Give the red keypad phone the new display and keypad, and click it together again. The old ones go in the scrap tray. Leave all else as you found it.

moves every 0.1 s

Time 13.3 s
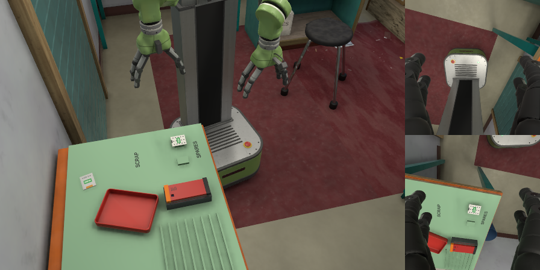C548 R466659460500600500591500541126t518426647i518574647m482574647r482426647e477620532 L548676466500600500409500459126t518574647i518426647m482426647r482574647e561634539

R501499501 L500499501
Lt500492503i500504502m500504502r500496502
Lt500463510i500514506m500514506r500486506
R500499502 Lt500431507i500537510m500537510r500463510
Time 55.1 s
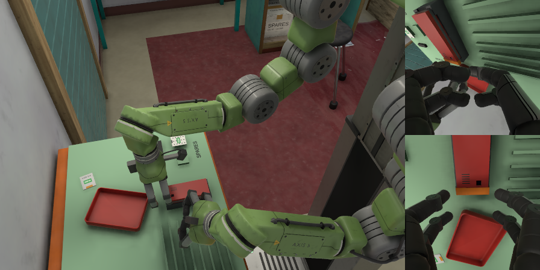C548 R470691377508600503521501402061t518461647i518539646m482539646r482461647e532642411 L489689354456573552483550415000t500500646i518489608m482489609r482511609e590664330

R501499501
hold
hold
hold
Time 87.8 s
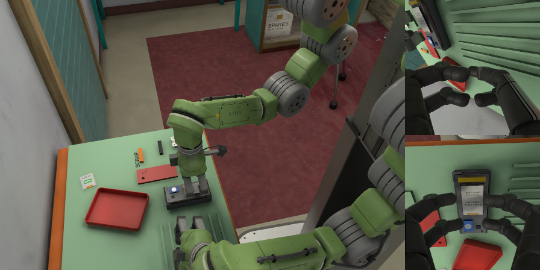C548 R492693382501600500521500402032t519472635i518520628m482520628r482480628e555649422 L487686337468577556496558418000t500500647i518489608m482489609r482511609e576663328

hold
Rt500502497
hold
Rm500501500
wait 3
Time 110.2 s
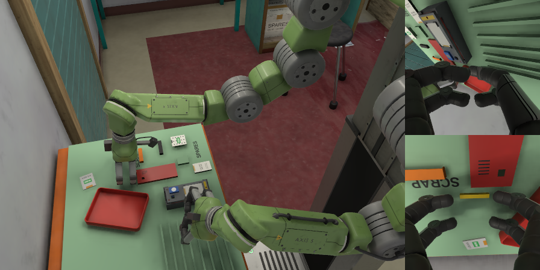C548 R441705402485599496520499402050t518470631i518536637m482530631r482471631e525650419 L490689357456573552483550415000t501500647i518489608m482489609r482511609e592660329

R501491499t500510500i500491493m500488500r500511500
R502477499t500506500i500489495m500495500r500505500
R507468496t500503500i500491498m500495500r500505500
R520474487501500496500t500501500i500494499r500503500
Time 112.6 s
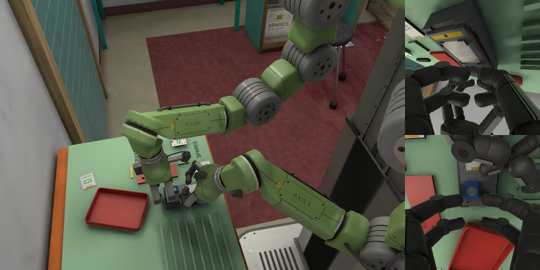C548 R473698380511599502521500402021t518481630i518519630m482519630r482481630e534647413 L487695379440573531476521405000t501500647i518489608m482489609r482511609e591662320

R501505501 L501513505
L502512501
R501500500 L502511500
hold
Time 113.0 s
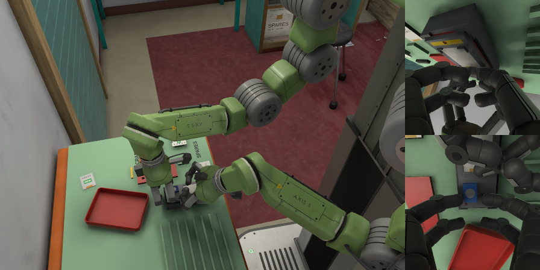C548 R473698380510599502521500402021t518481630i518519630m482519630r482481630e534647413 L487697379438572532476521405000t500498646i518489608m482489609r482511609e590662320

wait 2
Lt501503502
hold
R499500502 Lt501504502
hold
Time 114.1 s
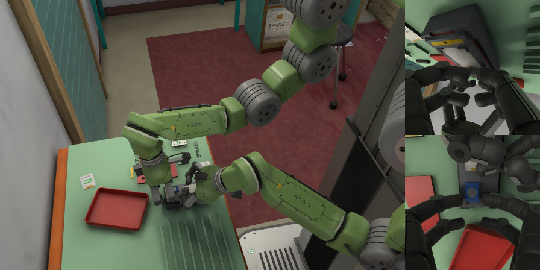C548 R473698380510599502521500402021t518481630i518519630m482519630r482481630e534648413 L487696379438572531476521405000t500499646i518489608m482489609r482511609e591662320

R500502501
R500502501 Lt502505503
R499502501499499500500
Lt503506503
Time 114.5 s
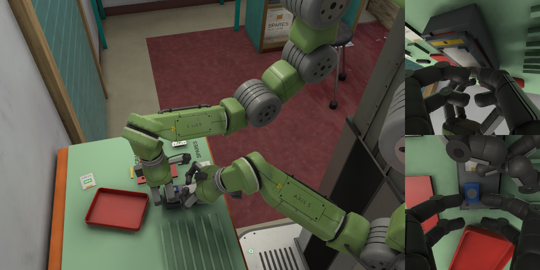C548 R472699380510599502522500402021t518481630i518519630m482519630r482481630e534648413 L487696379438572532476521405000t500499646i518489608m482489609r482511609e591662320

R500500501500500500500
Lt503506504
R500500501t500506500i500495500m500495500r500505500
hold
Rt500505500i500495500r500505500
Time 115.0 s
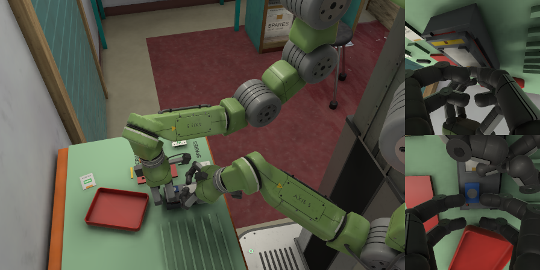C548 R473699380510599502522500402014t518486630i518516631m482516630r482484631e534648413 L487696380438572532476521405000t500499646i518489608m482489609r482511609e591662320

Rt500503500i500495500m500495500r500505500
Rt500498500i500499500m500495500r500505500
Ri500500499r500505500
Ri500500499m500495500r500505500 Lt504506504
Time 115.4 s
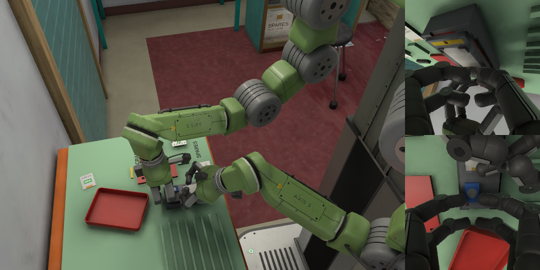C548 R473699380510599502522500402013t518485631i518514631m482510630r482490631e534648413 L487696380438572532476521405000t500499646i518489608m482489609r482511609e591662320

Rm500495500r500505500 Lt504507504
Rm500495500r500505500
Rt500504499i500496499m500497498r500503498
Rt500510496i500488494m500490493r500511493
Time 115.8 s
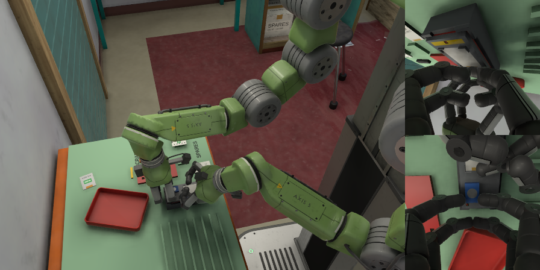C548 R473699380510599502522500402014t518484631i518515630m482507631r482494631e534648413 L487696380438572532476521405000t500500646i518489608m482489609r482511609e591662320

Rt500514493i500481489m500483488r500517487
Rt500514491i500479486m500482487r500518486 Lt504507505
Rt500515491i500478486m500482488r500518487
hold
R500500501
R500499501 Lt505508504
hold
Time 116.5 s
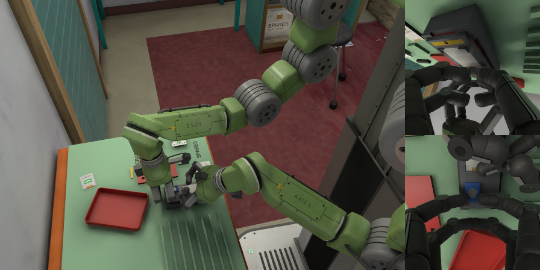C548 R472699380510599502522500402012t518487631i518515631m482505629r482495629e534648413 L487696380438572532476521405000t499499647i518489608m482489609r482511609e591662320

hold
Lt505508505
hold
hold
R500499501
Lt506508505
hold
R500498500
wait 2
R500498501
hold
R500497501
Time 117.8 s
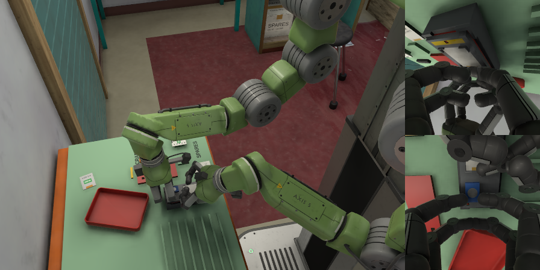C548 R472699380510599502522500402011t518487632i518514632m482505629r482495629e534648413 L487696380438572532476521405000t500500646i518489608m482489609r482511609e591662320

R500496501
hold
R500500501
Lt506508506
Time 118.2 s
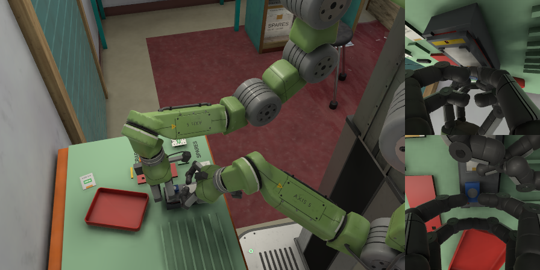C548 R473698380510599502522500402011t518487632i518515632m482505629r482495629e534647413 L487696380438572532476521405000t500500647i518489608m482489609r482511609e591662320

R499499500
R500498501
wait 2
R499500501 Lt507509505
hold
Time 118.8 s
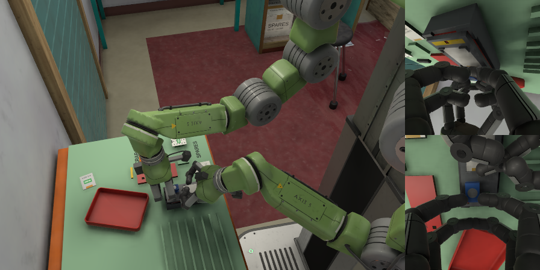C548 R473697380510599502522500402011t518487632i518515632m482505629r482495629e534647413 L487696380438572532476521405000t500500647i518489608m482489609r482511609e591662320

hold
hold
hold
R496495504 L501501500
R490490510 L501491498
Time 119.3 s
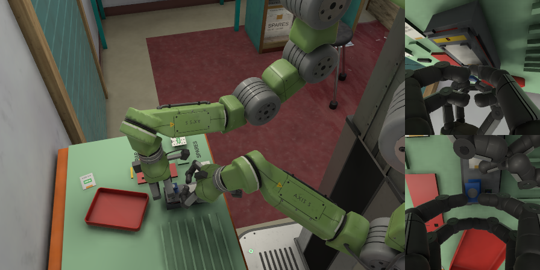C548 R472696381510599502522500402011t518487632i518515632m482505629r482495629e534647413 L487695380438572532476521405000t502501648i518489608m482489609r482511609e590662320

R480493522500500501500 L500487490500500498500
R471497532 L498486478502500498500t502504501
R466499536500500502500 L496490463502500496500t498498499
R465499537 L495494454503500496500t496493496
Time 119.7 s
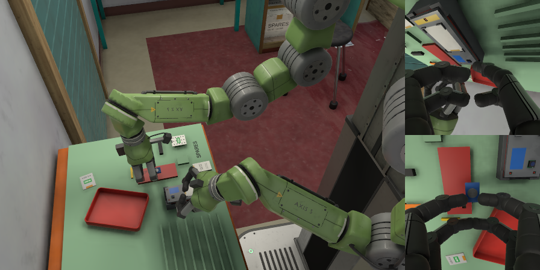C548 R460694393509600502522500402011t518487632i518515632m482505629r482495629e527644415 L486691370442574533477524406002t506507651i518489608m482489609r482511609e593661322

R465500538500500502500 L495496457503500496500t496493496
R464501538500500502500 L496496468t496496497
R465503538500500502500e475490511 L498498483500500499500
R468506535500500503500 Lt498499499
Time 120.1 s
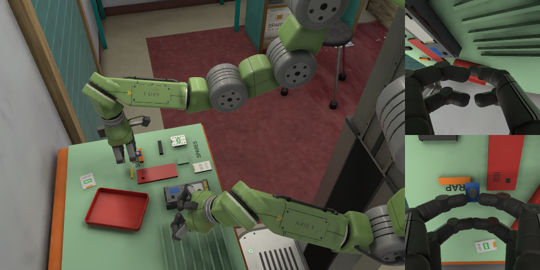C548 R442695412507600501522499402011t518487632i518515632m482505629r482495629e515640420 L484689356445575536477528407000t501500647i518489608m482489609r482511609e594660327

R478514524
R490520512e494502503 Le498505500
R498514503500500501500e498504501 Le498504500
R501505500
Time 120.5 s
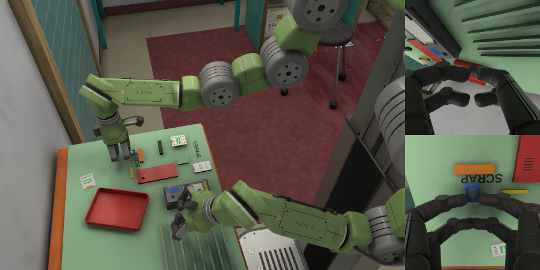C548 R437702417506600501522499402011t518487632i518515632m482505629r482495629e511640422 L484689356445575535478527406000t500500647i518489608m482489609r482511609e593661327

hold
hold
hold
hold
R501499499
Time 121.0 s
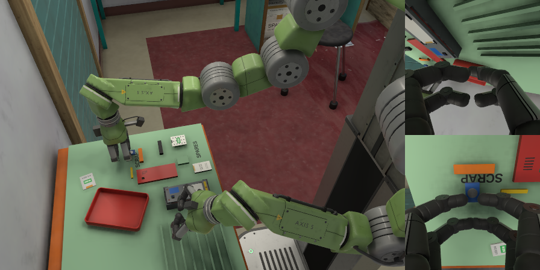C548 R437702417505600501522500402011t518487632i518515632m482505629r482495629e511641422 L484689356445575535478527406000t500500647i518489608m482489609r482511609e593661327

R501499498
hold
hold
hold
R502506501500501500500
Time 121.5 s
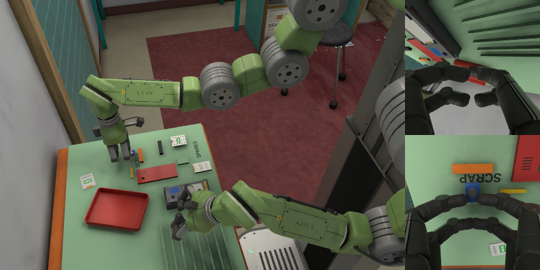C548 R437702416505600501522500402011t518487632i518515632m482505629r482495629e511641422 L484689356445575535478527406000t500500647i518489608m482489609r482511609e593661327

R503512502
R502511501
R501508500t500511492i500482489m500486491r500514491
Rt500504498i500493497m500495498r500505498
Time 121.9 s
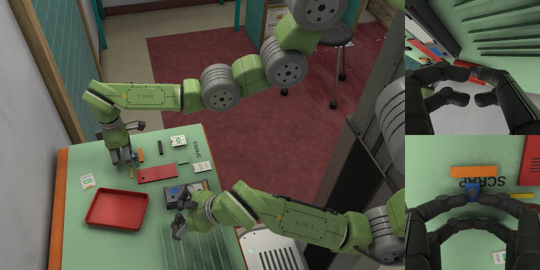C548 R438706417505600501521500402011t518487632i518515632m482505629r482495629e511642422 L484689356445575535478527406000t500500647i518489608m482489609r482511609e593661327

Rt500499500i500501500m500500501r500500501
Rt500498500m500501500r500499500
Rt500498500i500503500m500502499r500499499
Rt500496500i500504500m500506499r500494499
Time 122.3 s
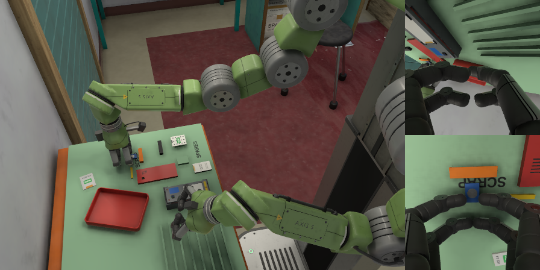C548 R438707417505600501521500402015t518485632i518516632m482508630r482493630e511643422 L484689356445575535478527406000t500500647i518489608m482489609r482511609e593661327

Rt500493499i500509499m500512500r500488500
Rt500495499i500506499m500511501r500488501
Ri500502499
Ri500498499r500496500
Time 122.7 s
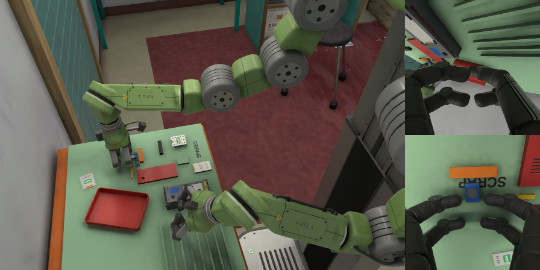C548 R438707417505600501521500402026t518479631i518522631m482519630r482481631e511643422 L484689356445575535478527406000t500500647i518489608m482489609r482511609e593661327

hold
Rm500501500
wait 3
R501494500t500495500i500506500m500506500r500494500
R501488500t500489500i500511500m500511500r500489500
